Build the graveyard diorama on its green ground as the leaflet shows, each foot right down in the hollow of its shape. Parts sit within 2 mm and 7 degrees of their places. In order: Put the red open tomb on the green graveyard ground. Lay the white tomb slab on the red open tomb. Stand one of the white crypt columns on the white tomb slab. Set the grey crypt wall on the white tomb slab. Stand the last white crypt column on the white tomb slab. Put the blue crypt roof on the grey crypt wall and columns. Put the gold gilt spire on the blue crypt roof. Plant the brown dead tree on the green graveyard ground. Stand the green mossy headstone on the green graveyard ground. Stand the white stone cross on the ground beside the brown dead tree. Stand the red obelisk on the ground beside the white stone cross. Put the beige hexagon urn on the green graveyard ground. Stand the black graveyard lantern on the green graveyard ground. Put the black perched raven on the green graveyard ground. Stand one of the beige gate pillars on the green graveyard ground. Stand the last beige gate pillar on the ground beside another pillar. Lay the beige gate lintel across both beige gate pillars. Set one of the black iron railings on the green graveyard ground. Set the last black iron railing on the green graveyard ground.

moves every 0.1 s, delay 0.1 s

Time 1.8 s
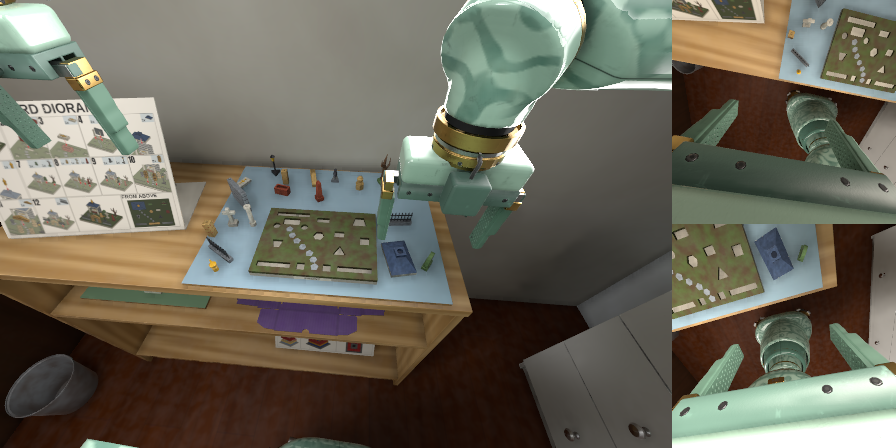C548 R532562303500600500599500488110e601507282 L425539320500600500599500488110e385487259

hold
L499500499
L496500498
R500499499 L491501496
R500499499 L485502494501500499500e491506489
L480505491e488509484
L476507488500500498500e485513482
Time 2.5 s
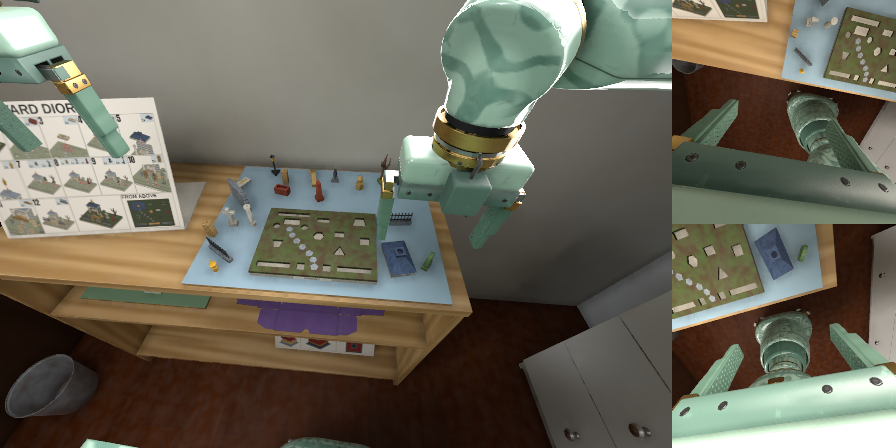C548 R532562303500600500599500488110e601507282 L421539318501600501599499488110e381490255

L474511486499501497500e482518481
L475515485500503496500e480523480
L477520483500505495500e480528481
L482524483499507495500e481532483
L489528484498510494500e482537488
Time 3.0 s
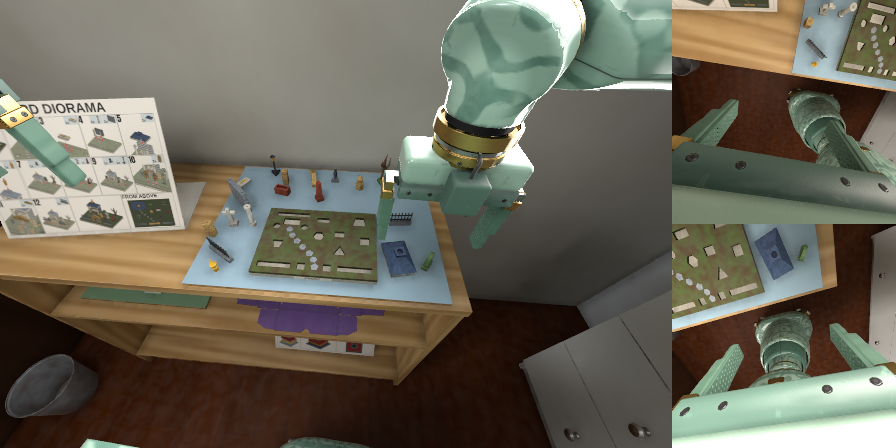C548 R532562303499600500599501488110e601507282 L409546312508600501598493484110e372500247

L497532486499513493500
L506533488499516493500e487542499
L515532491500520494500e491543508
L523531494501523494500e494542513
L530527497502525495500e497540522
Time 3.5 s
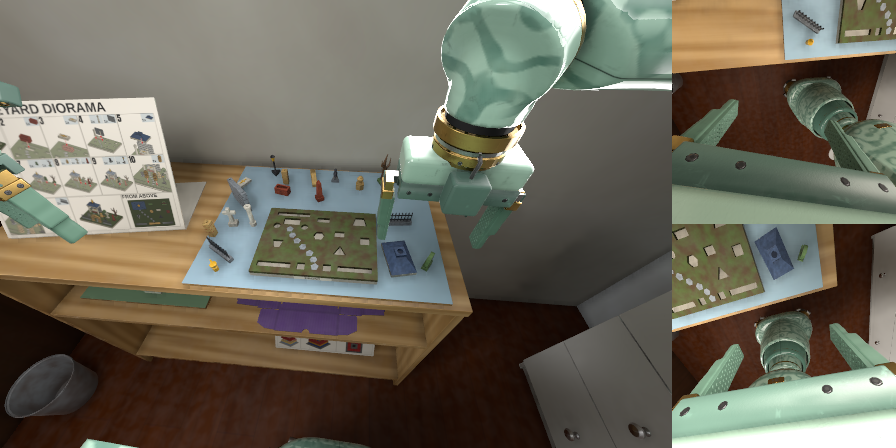C548 R532562303500600500599500488110e601507282 L409562305519598496590481460110e365521244

L535523498502528497500
L537518499503529498500e506529534
L537515500505530500500e509520533
L536509500506530502500e511513534
L534506500506529503500e514507536
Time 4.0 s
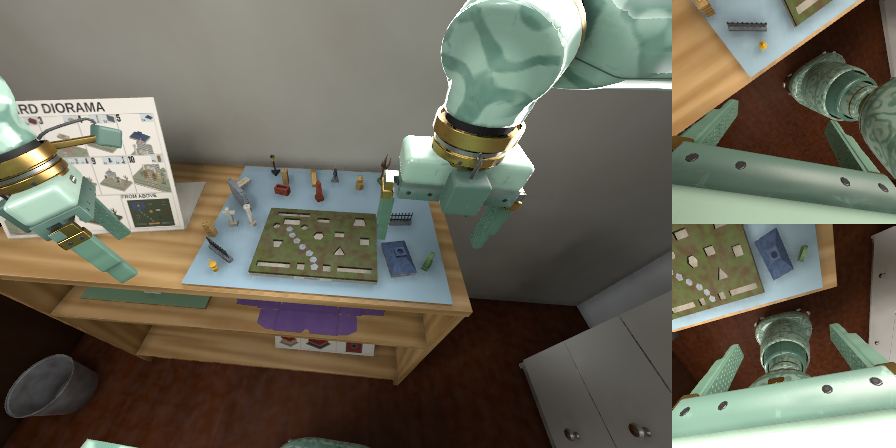C548 R532562303500600500599500488110e601507282 L427574304521597491558480421110e367538259

L530504500506527504500e515502534
L525502500506525506500e515497531
L521500499506523506500e514493526
L517499499506519506500e513492522
L512499499505516505500e511492517
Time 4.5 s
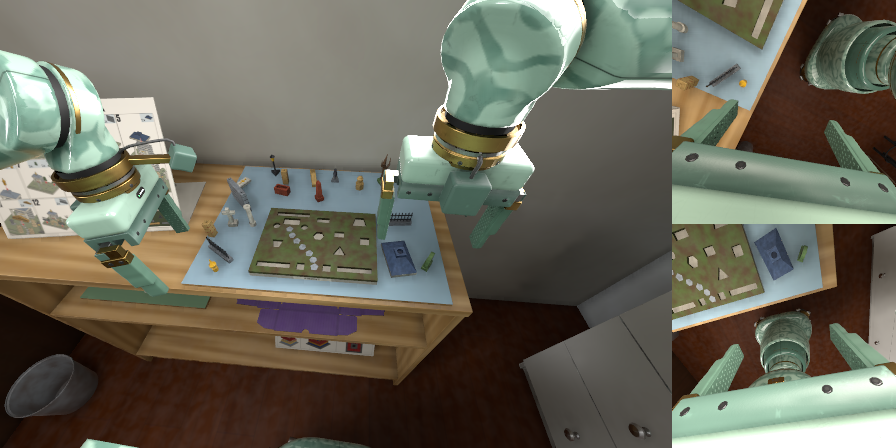C548 R532562303500600500599500488110e601507282 L441576304508600494515493401110e374539276

L508499500504512505500e508493513
L506498500503508503500e506494509
L504498499502505502500
hold
hold
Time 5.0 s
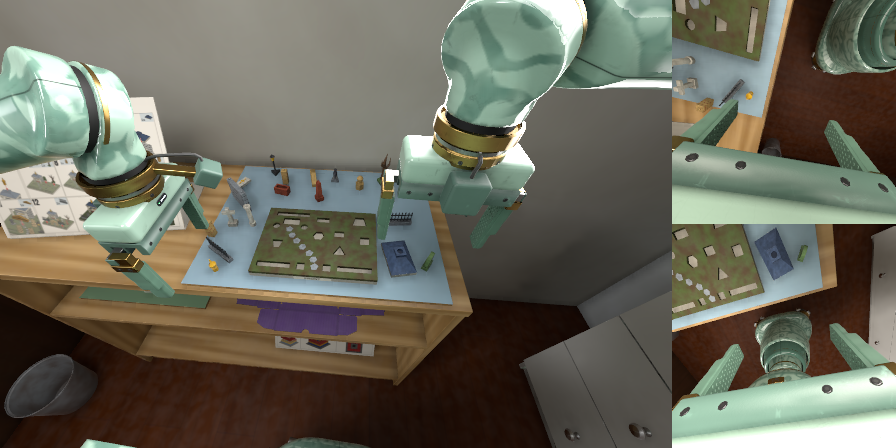C548 R532562303500600500599500488110e601507282 L446575304500600500495500400110e378535282

hold
B501499501
B503498503
L500500500 B507496507
B512494512
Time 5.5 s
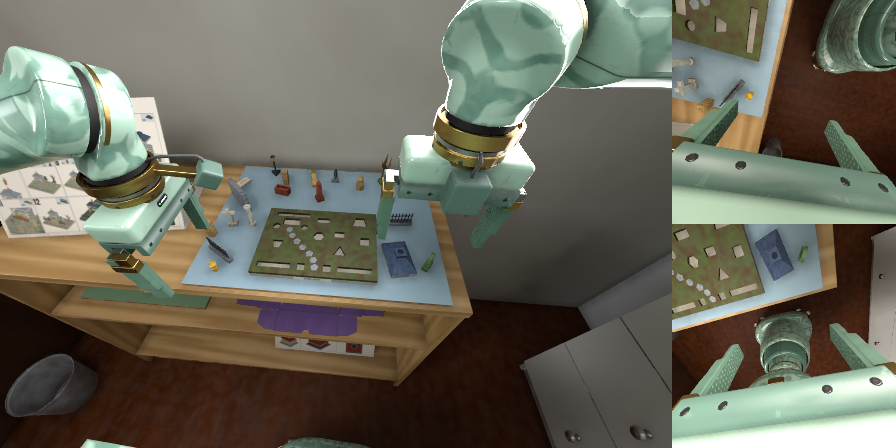C548 R532562303500600500599500488110e601507281 L446575304500600500495500400110e378535282

B516492516
B519490518
B521488521
B523487523
B525486525
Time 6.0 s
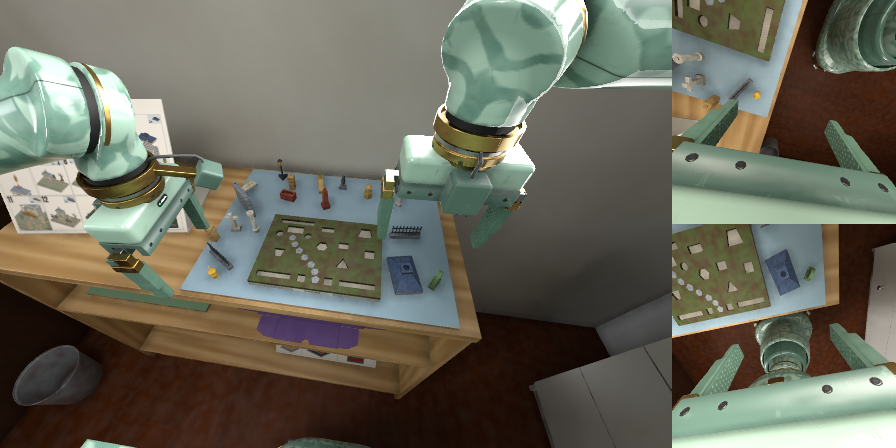C548 R532562303500600500599500488110e601507280 L446575304500600500495500400110e378535282

B526485526
B527485527
B527486526
B526486526
B524487524
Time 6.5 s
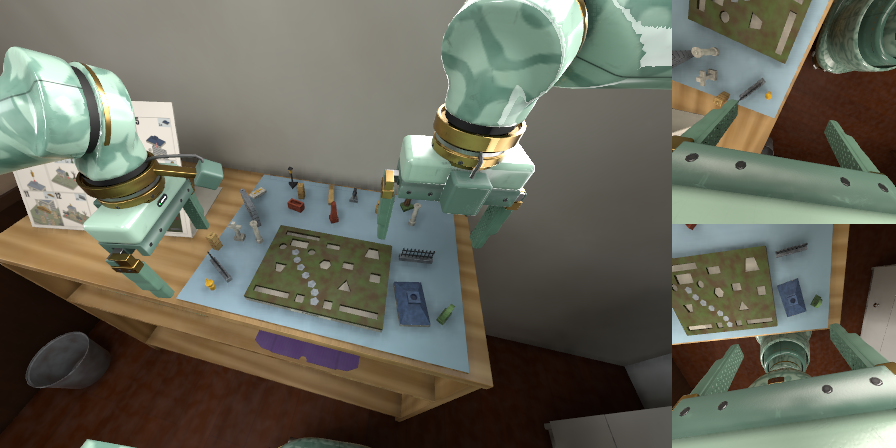C548 R532562303500600500599500488110e601507280 L446575304500600500495500400110e378535282

B522488522
B519490519
B515491516
B512493512
B508495508
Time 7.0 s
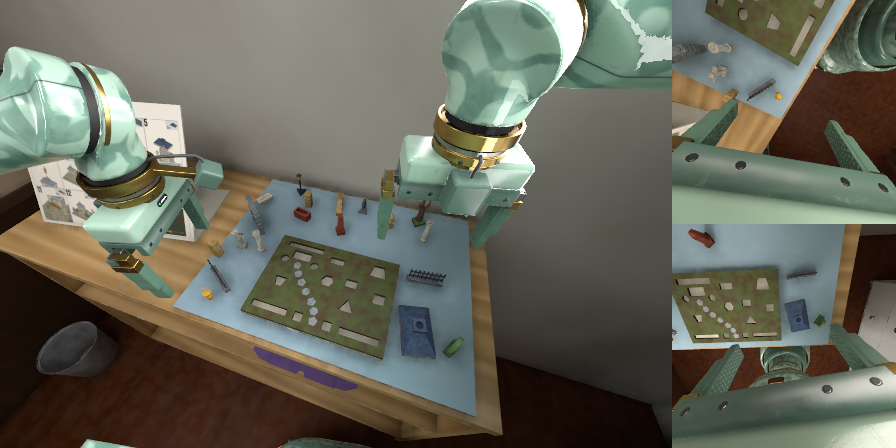C548 R532562303500600500599500488110e601507281 L446575304500600500495500400110e378535282

B505498504
hold
hold
hold
hold
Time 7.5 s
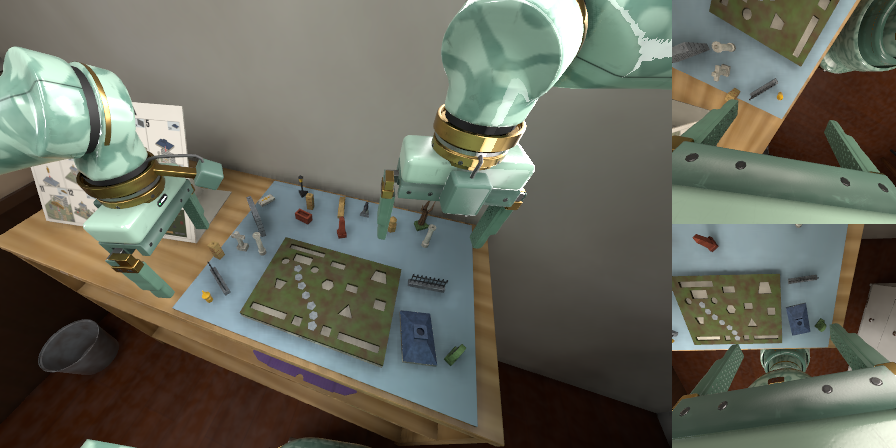C548 R532562303500600500599500488110e601507282 L446575304500600500495500400110e378535282

hold
R501500501500500500460 L501500501500499500460
R505500508500502500460 L506499509500493500460
R511501518500504500460 L513499520500485500460
R518508531500506500463 L522503535500479500483
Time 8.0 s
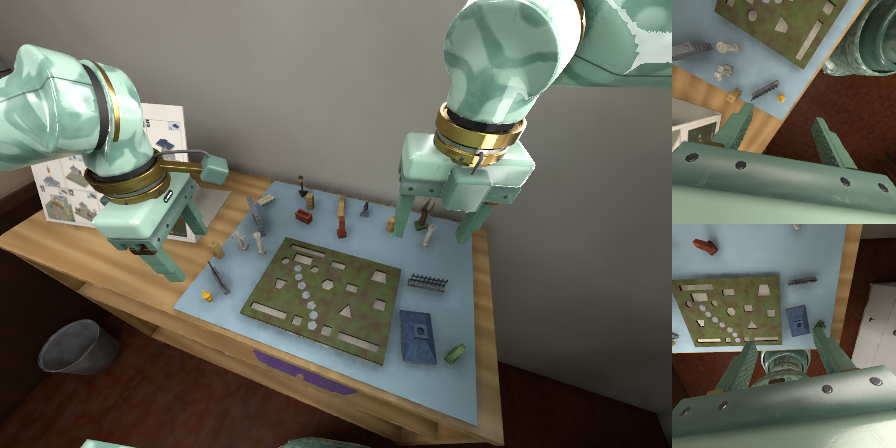C548 R534562306500600500599500486069e602507282 L447575307500600500502500400065e379535284

R524516541500507500500 L529508546501476500500
R526523545500507500500 L532513551501475500500
R526527545501507500500 L532516552501476500500
R524532541501506500500 L532518551501477500500
R523537538501506500500 L532521550501477499500
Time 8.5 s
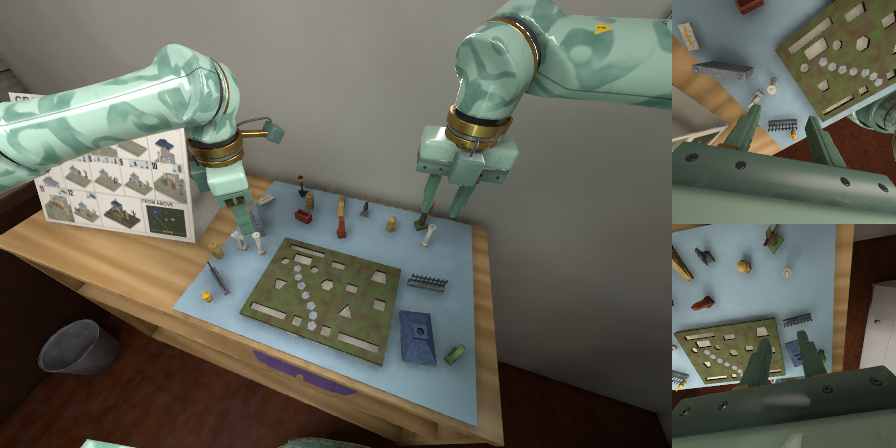C548 R546572327499600500597500474033e603513283 L462581331500600499542499409057e396536299

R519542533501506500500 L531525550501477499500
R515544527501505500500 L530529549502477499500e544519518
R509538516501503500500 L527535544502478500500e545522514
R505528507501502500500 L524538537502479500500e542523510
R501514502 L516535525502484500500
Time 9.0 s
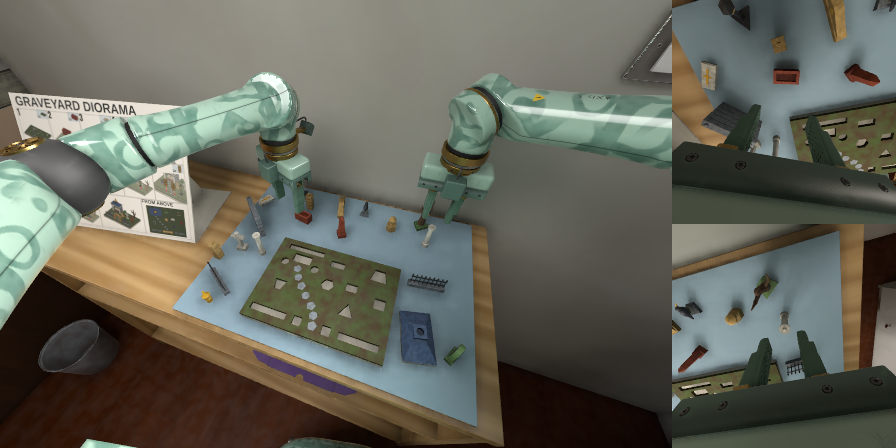C548 R554593340500600500594500466033e602525287 L478597355500600498575499434057e419543310

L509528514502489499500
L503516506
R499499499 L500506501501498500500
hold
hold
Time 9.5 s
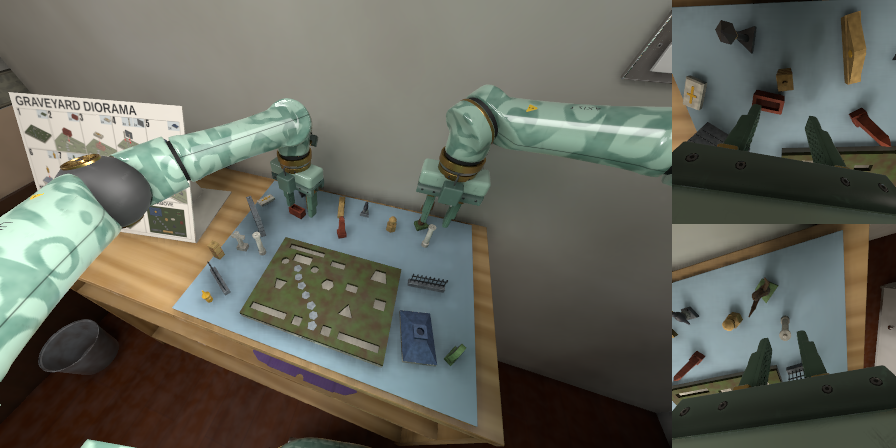C548 R555595340500600500594501465033e602527287 L481606361500600500583500445057e428550311

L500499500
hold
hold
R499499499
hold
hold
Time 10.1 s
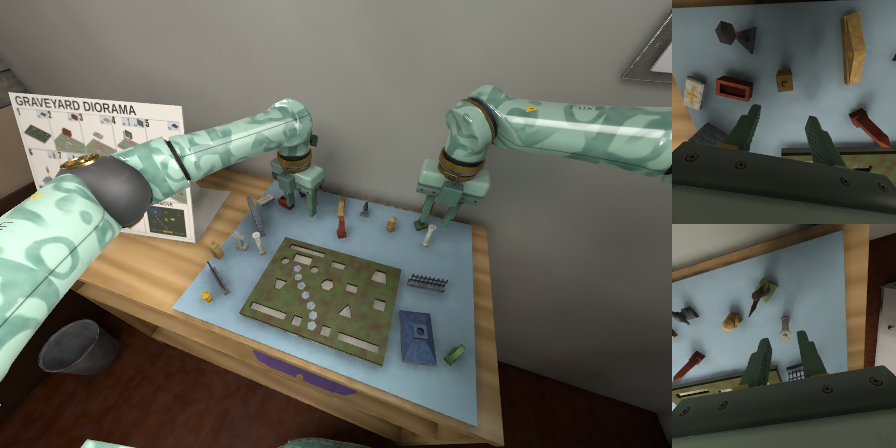C548 R554595340500600500594501465033e602527287 L481606361500600500583500445057e428550311

R500499499
hold
L499495500500504500480
L498487501500512500500
L495481504500523500500
L492479508500534500500
L488482512500542500500
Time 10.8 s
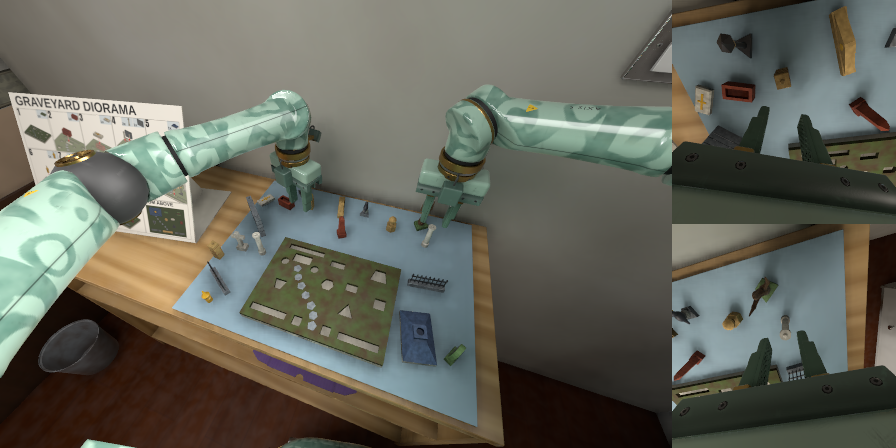C548 R554595340500600500594501465033e602527287 L480602362500600500573500431037e428548312

L487488513500545500500
L486496513500545500500
L486501513500545500500
L487507513500545500500
L488513512500545501500
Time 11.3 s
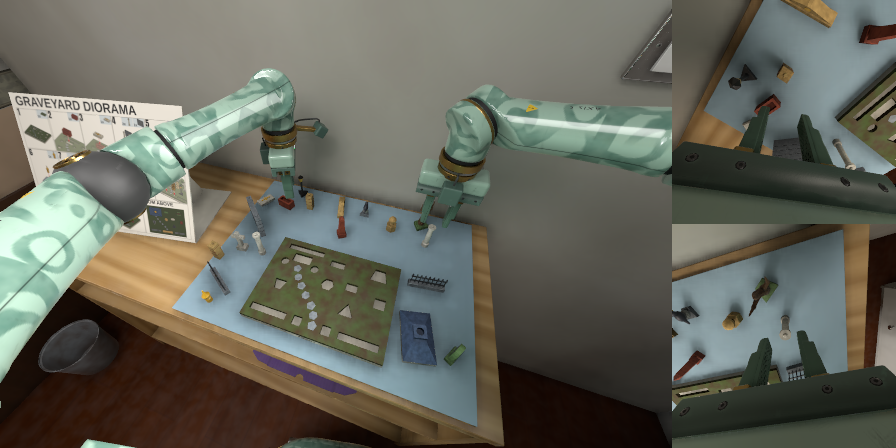C548 R554595340500600500594501465033e602527287 L474597369501600500503500400037e429549312

L490518509500539501500
L493520506501529500500
L496515503501517500500
L498506501501508500500
hold
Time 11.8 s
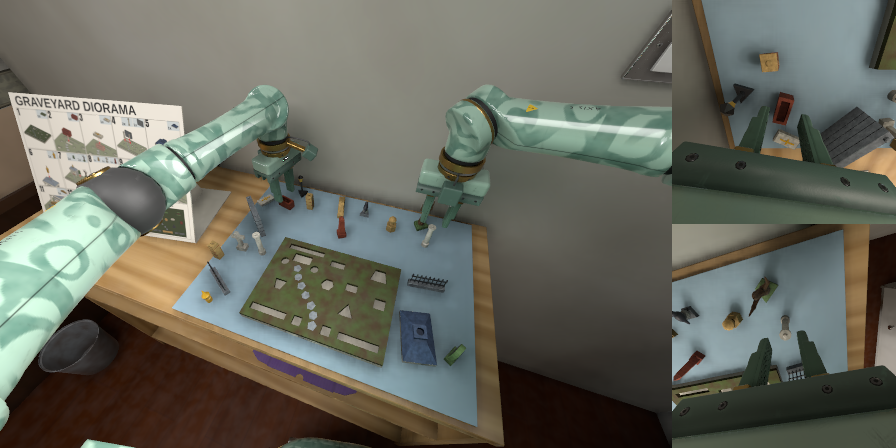C548 R554595340500600500594501465033e602527287 L469606373501600500446500416037e431554311

L500499499
hold
L500504499
L500511500
L499515501
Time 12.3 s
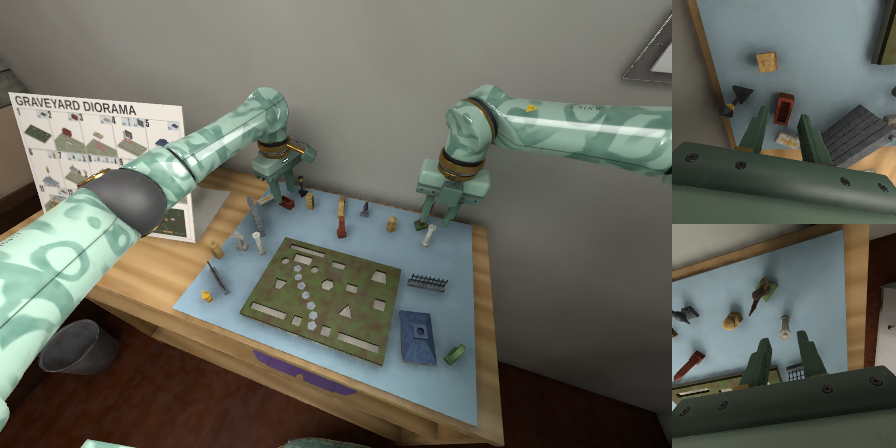C548 R554595340500600500594501465033e602527287 L469607373501600500444501417037e432555311

L499513501500501500500
L500509500
L501505499500500500500
L500501499500500500463
hold
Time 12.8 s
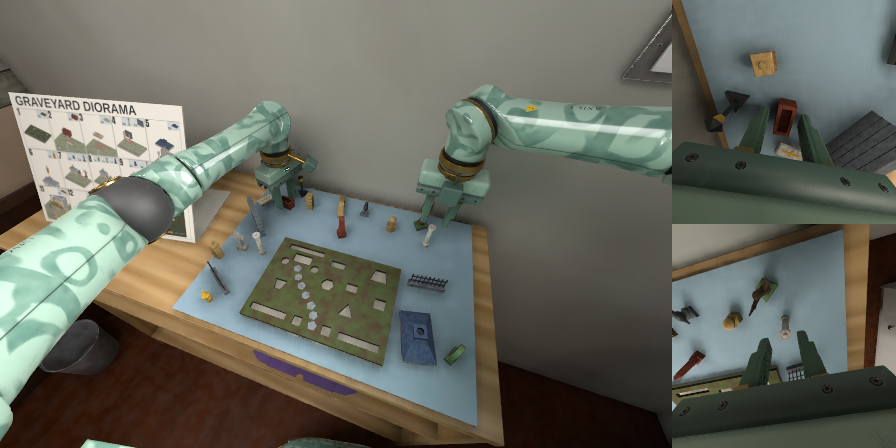C548 R554595340500600500594501465033e602527287 L469613373501600500444501417037e433557310

hold
hold
L502495495500499500500
L504488488500497500500
L509482474500494500500
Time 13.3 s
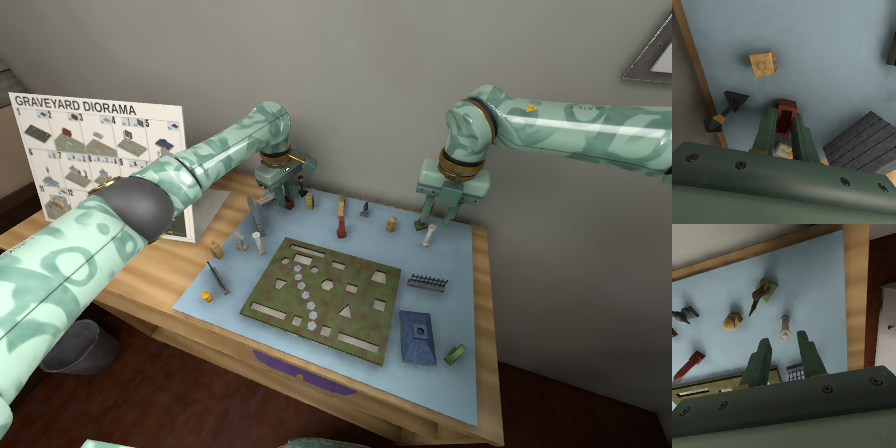C548 R554595340499600500594501465033e602527287 L469612373501600500444501417019e432557310

L514481456500492500500
L518484443499491500500e468496493
L519488438499491500500
L520492437498491500500
L521498436498491500500
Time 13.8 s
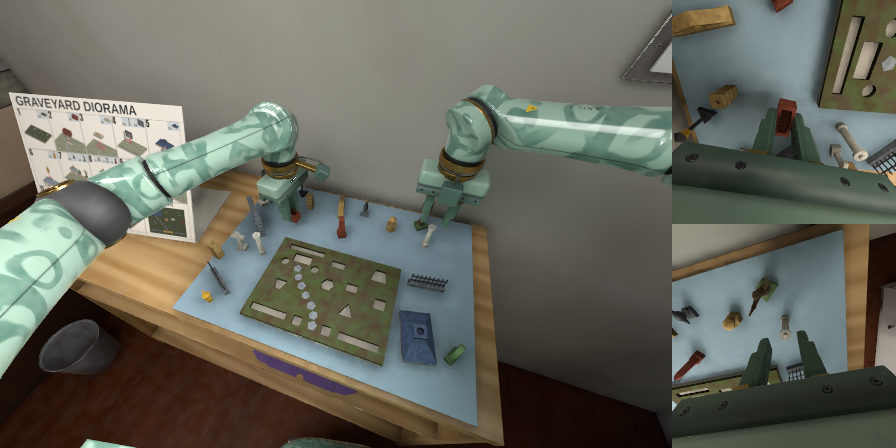C548 R554595340499600500594501465033e602527287 L478603348501600502457502410019e416555307

L517504447498491500500
L512509462499493500500
L507510478499495500500
hold
L501501497
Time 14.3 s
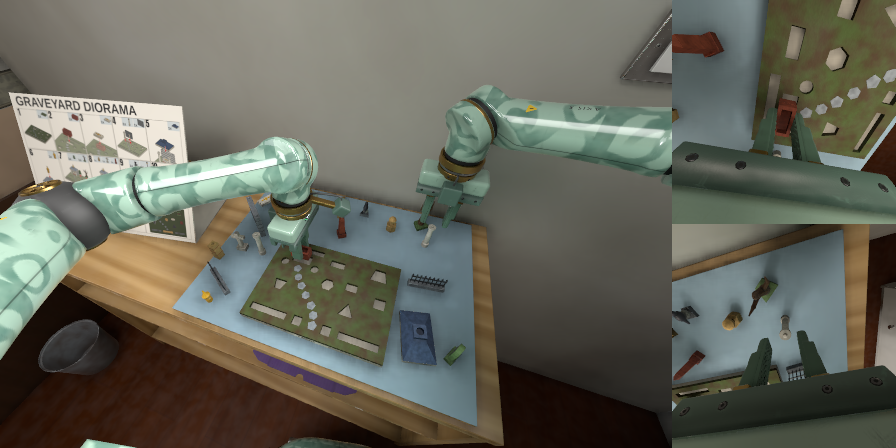C548 R554595340499600500594501465033e602527287 L484606328500600500468500405019e415556306

hold
hold
hold
L500502500500500499500
L500504500
L500505499
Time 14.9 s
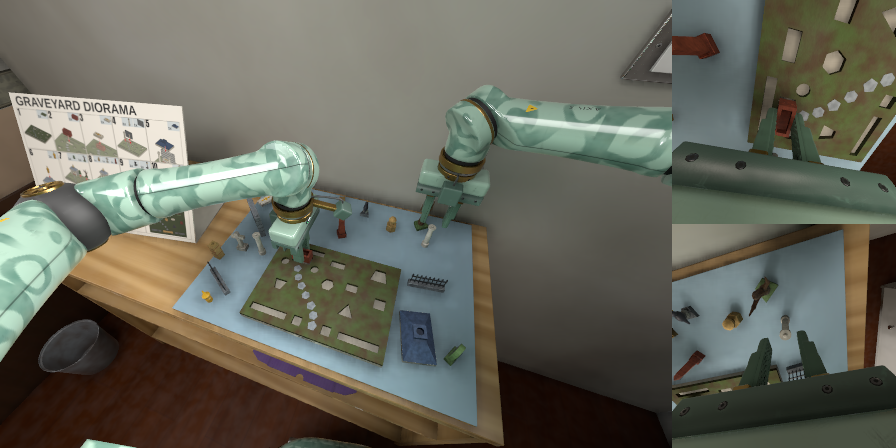C548 R554595340500600500594501465033e602527287 L484607327501600500468500405019e415556306

L500505499
L500505499
L500504500
hold
hold
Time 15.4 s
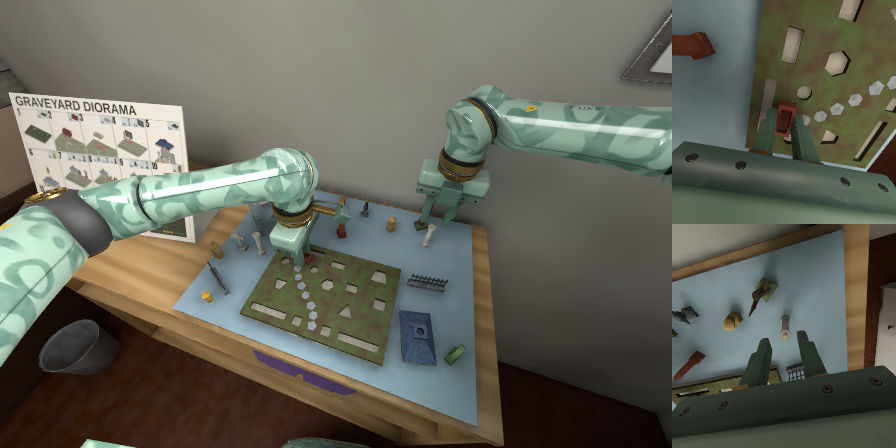C548 R554595340500600500594501465033e602527287 L484609327501600500469500405019e415558306

hold
L500501499500500500510
hold
hold
L500500500
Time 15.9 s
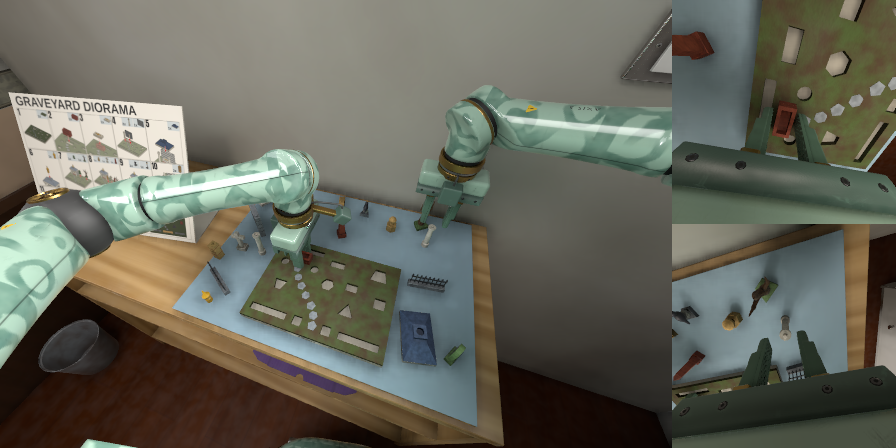C548 R554595340500600500594501465033e602527287 L484610327501600500469500405029e415558306

L500493500
L499482501500498500500
L492476513500489500500
L481478531500477500500
L472484546500469500510
L467490553500468500500
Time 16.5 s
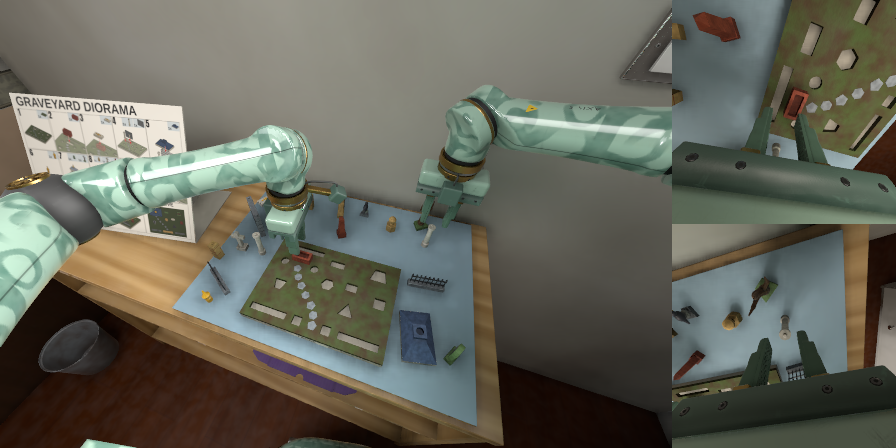C548 R554595340500600500594501465033e602527287 L479601336501600500490500401029e412550307

L466496556500469500500
L467500556501469500500
L468504554501469500500
L468508553501469500500
L473512545501472500500
